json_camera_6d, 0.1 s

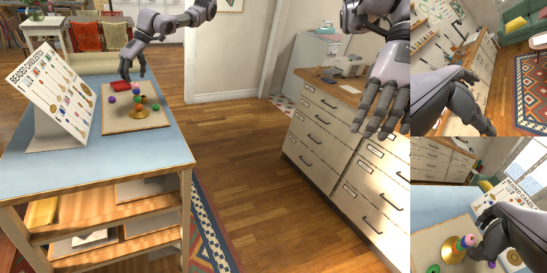R -281 -240 924, -6 81 58, -65 41 -64, 50, tips 15 14 124, 23 79 125, 5 79 126, -11 40 66, -27 37 60. L 308 -41 450, -6 81 58, 51 -48 72, 96, tips 15 12 123, 26 -105 124, 5 -106 125, -16 -106 122, -40 -102 103. Base. Camera 542, 6 -81 -58
{"right": {"position": [-0.281, -0.240, 0.924], "rotation": [0.755, 0.415, -0.508, -0.654, 0.406, -0.639], "gripper": 0.050, "thumb": [0.015, 0.014, 0.124], "index": [0.023, 0.079, 0.125], "middle": [0.005, 0.079, 0.126], "ring": [-0.011, 0.040, 0.066], "little": [-0.027, 0.037, 0.060]}, "left": {"position": [0.308, -0.041, 0.450], "rotation": [-0.859, -0.337, 0.385, 0.508, -0.475, 0.718], "gripper": 0.096, "thumb": [0.015, 0.012, 0.123], "index": [0.026, -0.105, 0.124], "middle": [0.005, -0.106, 0.125], "ring": [-0.016, -0.106, 0.122], "little": [-0.040, -0.102, 0.103]}, "base": [0.000, 0.000, 0.000]}

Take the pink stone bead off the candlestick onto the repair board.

{"right": {"position": [-0.282, -0.237, 0.927], "rotation": [0.755, 0.415, -0.508, -0.654, 0.404, -0.640], "gripper": 0.048, "thumb": [0.015, 0.016, 0.124], "index": [0.023, 0.077, 0.125], "middle": [0.005, 0.077, 0.126], "ring": [-0.011, 0.040, 0.066], "little": [-0.027, 0.037, 0.059]}, "left": {"position": [0.308, -0.041, 0.450], "rotation": [-0.859, -0.337, 0.385, 0.508, -0.475, 0.718], "gripper": 0.096, "thumb": [0.015, 0.012, 0.123], "index": [0.026, -0.105, 0.124], "middle": [0.005, -0.106, 0.125], "ring": [-0.016, -0.106, 0.122], "little": [-0.040, -0.102, 0.103]}, "base": [0.000, 0.000, 0.000]}
